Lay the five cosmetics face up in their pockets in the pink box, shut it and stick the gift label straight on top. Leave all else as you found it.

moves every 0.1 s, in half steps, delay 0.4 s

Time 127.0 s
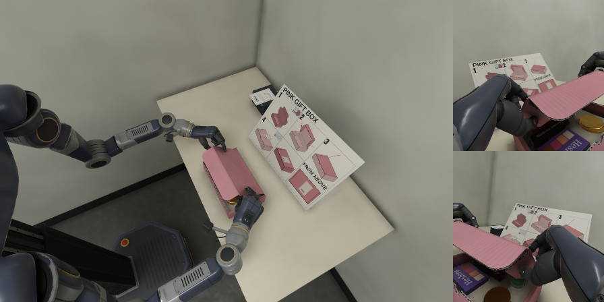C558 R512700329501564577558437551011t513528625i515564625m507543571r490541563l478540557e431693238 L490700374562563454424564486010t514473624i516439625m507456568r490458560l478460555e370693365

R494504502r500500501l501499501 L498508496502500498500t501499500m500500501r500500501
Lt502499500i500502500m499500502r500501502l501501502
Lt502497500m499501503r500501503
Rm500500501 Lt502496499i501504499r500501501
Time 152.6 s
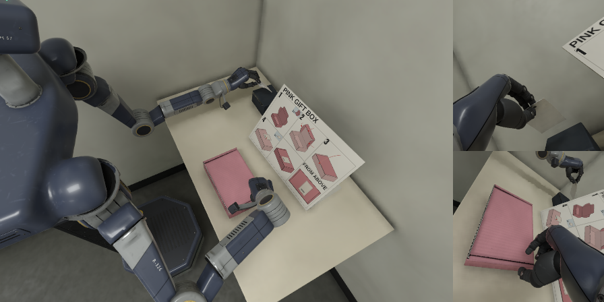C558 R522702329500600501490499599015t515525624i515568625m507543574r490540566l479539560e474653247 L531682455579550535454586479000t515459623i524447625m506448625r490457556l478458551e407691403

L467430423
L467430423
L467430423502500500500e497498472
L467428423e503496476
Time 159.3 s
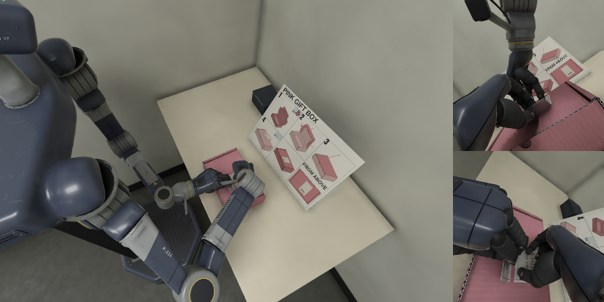C558 R508713351500600501489499599016t515525624i515568625m507543574r490540566l479539560e479660257 L497710345567568529437573474000t515461624i523446625m506447625r490457556l478458551e393694382

Li501498501l500501503
Rt501502500 L498498502r500500504l501503504
R498510498 L500492502r500500502l501502503
L502484504502500496500t499500501r500500502l501500504
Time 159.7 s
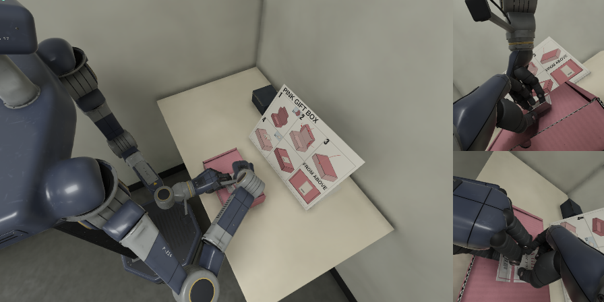C558 R508713351500600501489499599016t515525624i515568625m507543574r490540566l479539560e479660257 L497710344567568529437573474014t515469624i523440625m506439625r490459559l478459553e393694382

L504478504502500494500l500500502
Ri499502500 L502476504502500494500t499498501r500500501l500500501
Rt501503500 L500474502504500494500t499496500
L498470500504500492500t499494499r500500501
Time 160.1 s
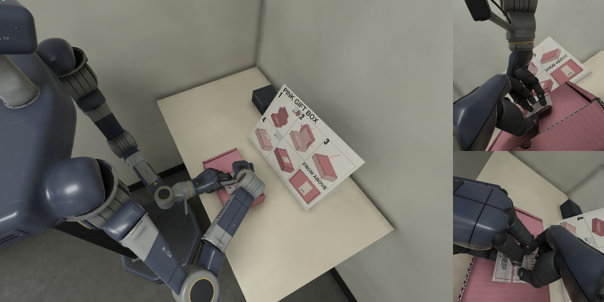C558 R508712351500600502489498599016t515525625i515567626m507543574r490540566l479539560e479660256 L498709345568568529438574474020t515473624i524438626m506438625r490459564l479462558e393694382

Ri500502500 L496466498502500492500t499491498
L494464498502500492500t499488497e496500494
Rt499502499 L494470496t499483496
Rt497502499i499500500 Lt499481496
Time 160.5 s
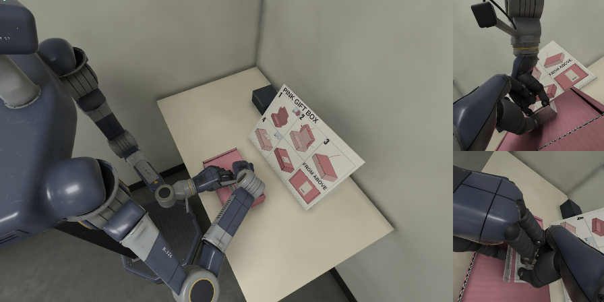C558 R508713351499600501489499599015t515525625i515568625m507543574r490540566l479539560e479660256 L499705346570564531441577476024t516478626i524438626m506438625r490460565l479461559e394694382

Ri500499500 Lt500480495i500499500
Rt496501500 Lt500479495
L496484496t501479494
Rt495501501 L494480496t501479494
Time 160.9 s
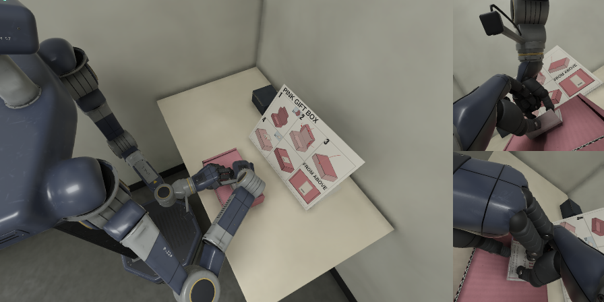C558 R508712350500600500489499599015t518526624i515569626m507543574r490540566l479539560e479659256 L499701346573561532444579476026t515479626i524438626m506438625r490460566l479461559e393694382

R498516500 L492476494t501479493i500498500
Rt495500501 L492474494t501479493
Rt494500501 L492472494t501478493
L492472494t500487496
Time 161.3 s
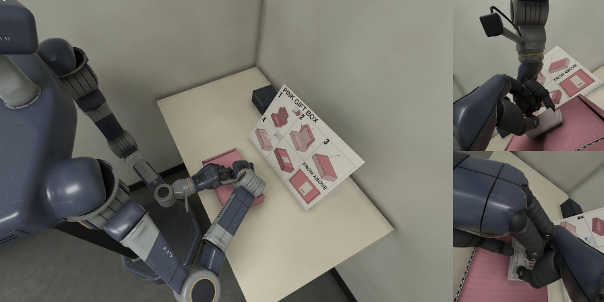C558 R508712350499600500489500599015t517526623i515569626m507543574r490540566l479539560e479659256 L499701346573561532444579476021t515475625i524439625m506438625r490460566l479461559e393694382

L494486498t500508504
L496488498t500513505
R498512500 L496488498t500511504
hold
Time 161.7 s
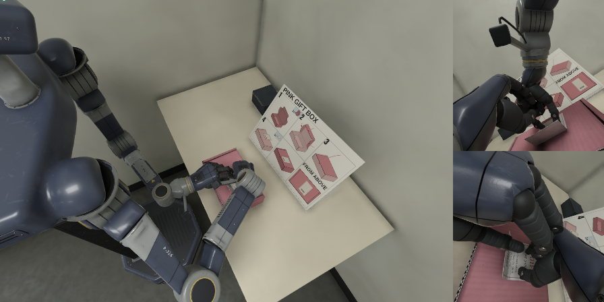C558 R508712350500600500489500599015t514526625i515568625m507543574r490540566l479539560e479659257 L498697345573560532445580476002t515455619i523438625m506438625r490460566l479461559e393694381

Rt498500499 L498498502
Rt499500499 Li500500501
hold
hold
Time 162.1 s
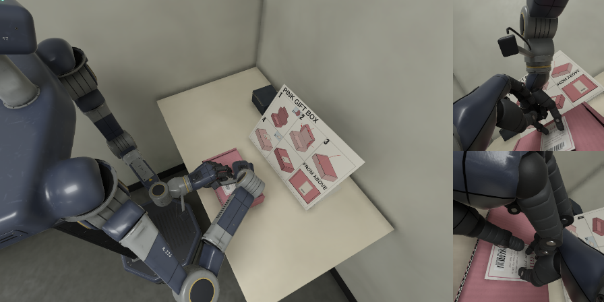C558 R508712350500600501489499599015t514526625i515568625m507543574r490540566l479539560e479659257 L497694344573560532444580476014t515467624i524437625m506438625r490460566l479461559e393694381

hold
Rt500501500 L500500502i500500499
hold
Ri500502500 L500500502
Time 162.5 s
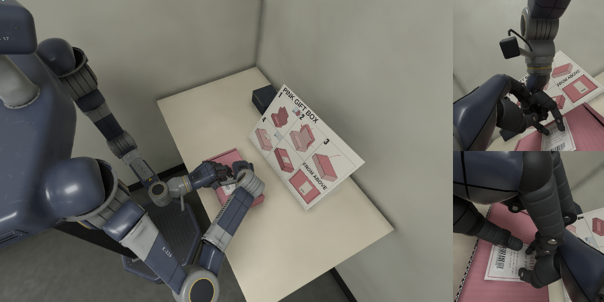C558 R508713351500600501489499599016t514525624i515567625m507543574r490540566l479539560e479660256 L497694345573561532444580476016t515469625i523438626m506438625r490460566l479461559e393694381

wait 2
Rt501503500i500498500
R498504500t502509499i501492499m500500498r500500498l500500498e502494498 L484498497
R498492500t502515497i502486497m500500497r500500497 L459496486
R510484506t502515496i502485496m500500497l501500497 L437494481
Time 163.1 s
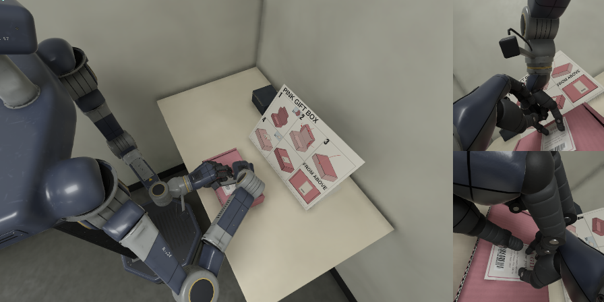C558 R508713350500600501489499599016t514525624i515568625m507543574r490540566l479539560e479660256 L497694345573561532444580476016t515469625i523438625m506438625r490460566l479461559e393694381

R533482519500502500500t500493501i499507501m499500502r500500502l500500502 L421492485
R535496522500504500500m499500502r500500502l500500502 L437494517t500508500i500491501m500491501
R517514513i498512503m500500502 L473498563t500517500i500483501m500483501
R502520504r500500501 L504502594t500521500i500480500m500480500
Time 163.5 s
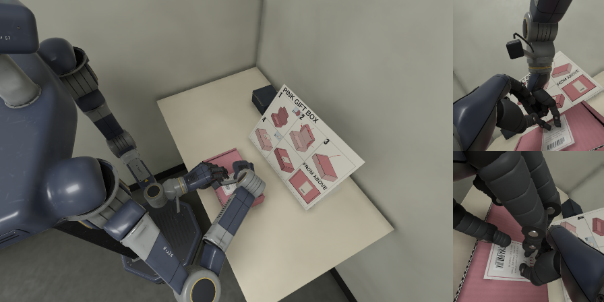C558 R510711351500600501489499599000t516538622i517556622m507543572r491540563l479539557e480658257 L490693342573561532444580476016t515469625i523438625m506438625r490460566l479461559e391695383

L521504603
R498500498 L527504605
R498488500 L529504605
R484482495i500502501e499490488 L527504603i500499500m500499500
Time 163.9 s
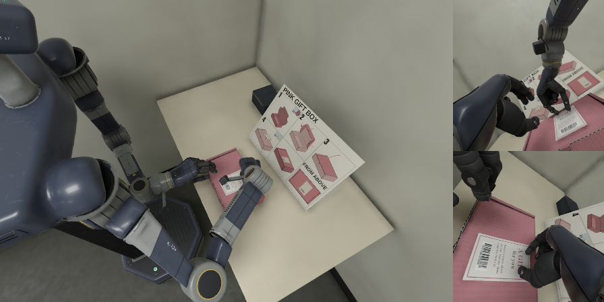C558 R514712354499600501491499600014t515526624i515566625m506543574r491540565l479539559e483658261 L483693353573561532444579476045t515483625i523423626m507423626r490460566l479461559e382695393

R459488484i500501500e485494473 L525504603
R443496474 L525502603
R439500473 L525502603
R453508480 L525504603
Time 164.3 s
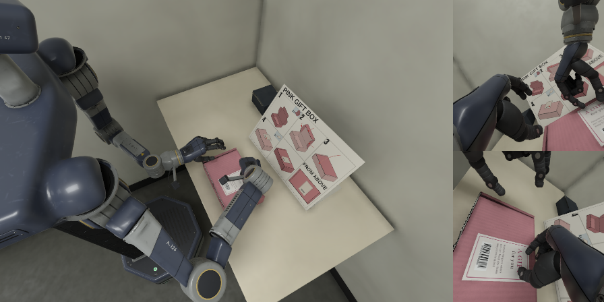C558 R513711353499600501491499600015t515525624i515568626m507543574r491540566l479539559e482657259 L489694376573561532444579476060t515491625i524416625m507416625r490460566l479461559e373694400

R480520491 L527506603
R496520500i500499500 L529506603
R500510502 L527504605
R498500500 L519504605
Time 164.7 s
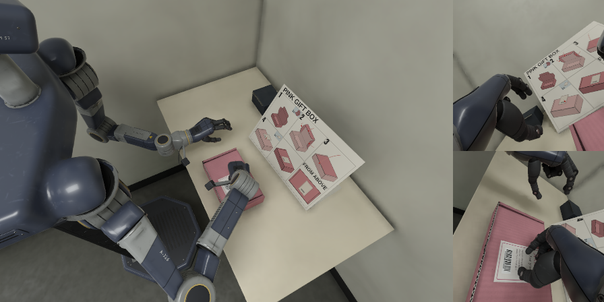C558 R502711348500600501491499600016t515525624i515569625m507543574r491540566l479539559e475659252 L495695399573561532444580476060t515491625i524416625m507416625r490460566l479461559e368694399

R498488498t499501500i499501500 L509506604
R484482493 L482504585
R459488482e479492475 L440500555e455490514
R453502480 L411498518e413478530
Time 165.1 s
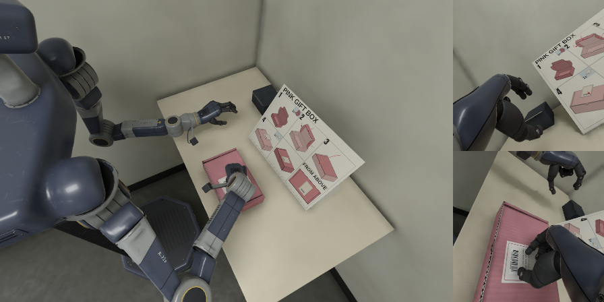C558 R502713348499600501491499600015t515525624i515568625m507543574r491540566l479539559e474660252 L501696423573561532444580476060t515491625i524416625m507416625r490460566l479461559e371695393

R474516489 L401496480
R492520498 L406498454
L413498440
R502500500 L421498429
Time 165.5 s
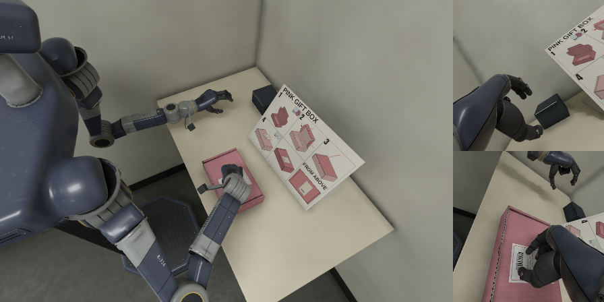C558 R496711345500600501491499600015t515526624i515568625m507543574r491540566l479539559e470659248 L490697435573561532444579476060t515491625i524416625m507416625r490460566l479461559e362692395

R502486500 L428496421
R504462492500502500500t500490500i500511500 L436494415
R505436476502504500500t500484500i500517500 L442494408
R510422462506512498500i500514500 L450492402
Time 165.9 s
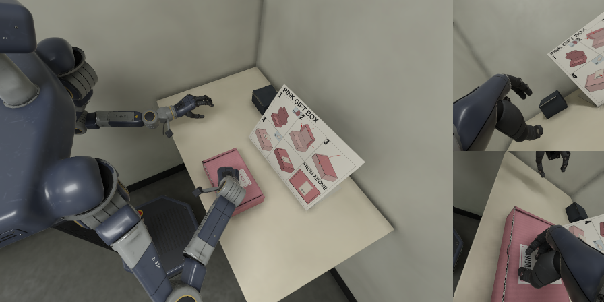C558 R495713345499600501491499600015t515525624i515568625m507543574r491540566l479539559e470660248 L470697423573561532444580476060t515491625i524416625m507416625r490460566l479461559e340681405

R520416449510526498500e460472454 L457492398
R526414443512532499500 L463492396
R528416443512534499500 L467490393
R528416443512536499500 L469490395e525526483
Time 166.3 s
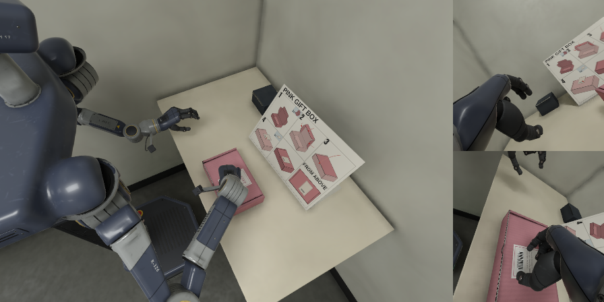C558 R497701340500600503496497600035t515512624i515583625m507543574r491540566l479539559e467656243 L458695403573560532444580476060t515491625i524416625m507416625r490460566l479461559e333673408

R526416443512536497500 L469492395e531530477
R518436457510526498500 L476492419
R507470482 L488496462
L496500492
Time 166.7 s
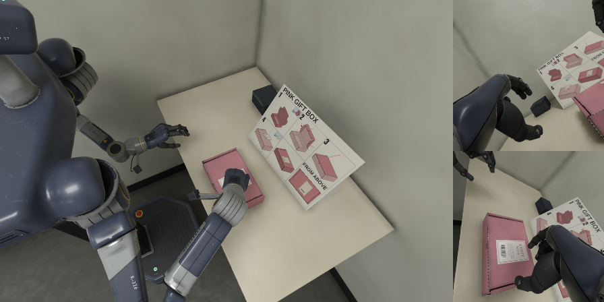C558 R503682328503599512522487597039t515509624i515584625m507543574r491540566l479539559e456651234 L450693380573561532444580476060t515491625i524416625m507416625r490460566l479461559e336677406

hold
hold
hold
hold
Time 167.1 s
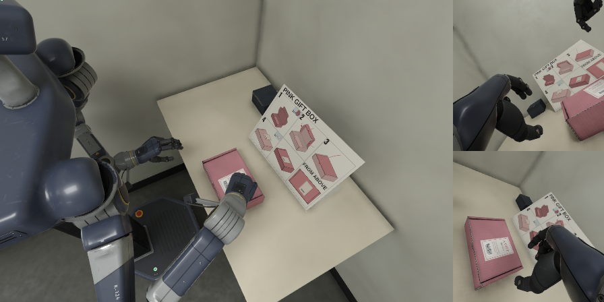C558 R506673322506598516533483593039t515509624i515584625m507543574r491540566l479539559e451650231 L447692370573560532444580476060t515491625i524416625m507416625r490460566l479461559e340681404

L498500498
L498500498
hold
hold
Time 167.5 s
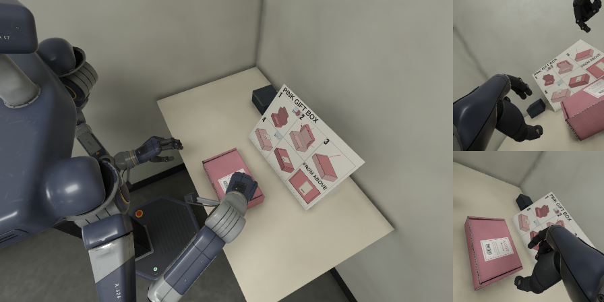C558 R506673322506599516533483593039t515509624i515584625m507543574r491540566l479539559e451649231 L447692370573561532444580476060t515491625i524416625m507416625r490460566l479461559e340681404

hold
hold
hold
hold
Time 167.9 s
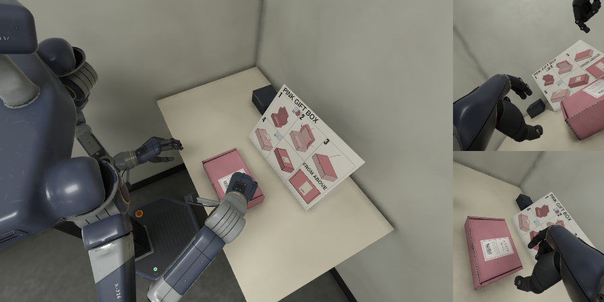C558 R506673322506599516533483593039t515509624i515584625m507543574r491540566l479539559e451649231 L447692369573561532444580476060t515491625i524416625m507416625r490460566l479461559e340681404

hold
hold
hold
hold
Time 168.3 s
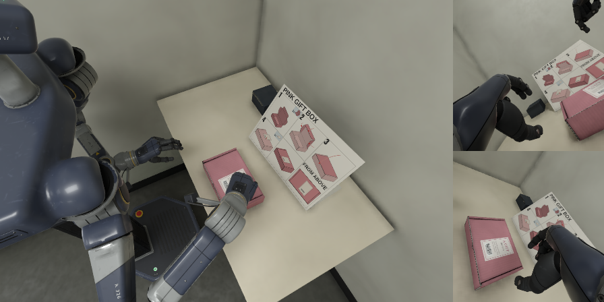C558 R506673322506599516533483593039t515509624i515584625m507543574r491540566l479539559e451649231 L447692369573561532444580476060t515491625i524416625m507416625r490460566l479461559e340681404

hold
hold
hold
hold
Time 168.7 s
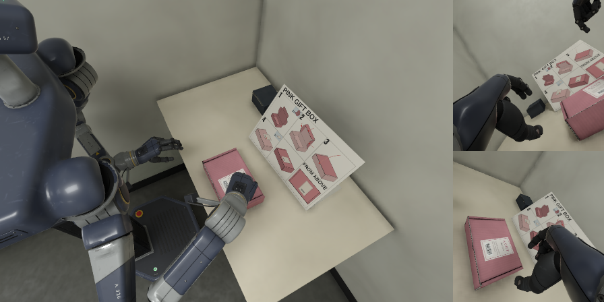C558 R506673322506599516533483593039t515509624i515584625m507543574r491540566l479539559e451649231 L447692369573561532444580476060t515491625i524416625m507416625r490460566l479461559e340681404

done
